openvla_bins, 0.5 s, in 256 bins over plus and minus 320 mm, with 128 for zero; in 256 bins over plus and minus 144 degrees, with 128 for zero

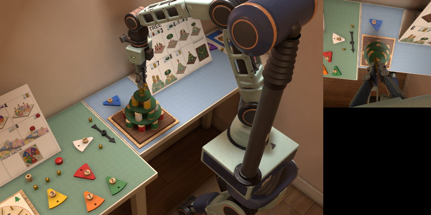R -79 -102 1385, 1 72 70, 44 -63 64, 7. Base. Camera 1125, 0 -71 -70

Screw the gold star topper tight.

128 128 128 128 105 106 126 128 128 128
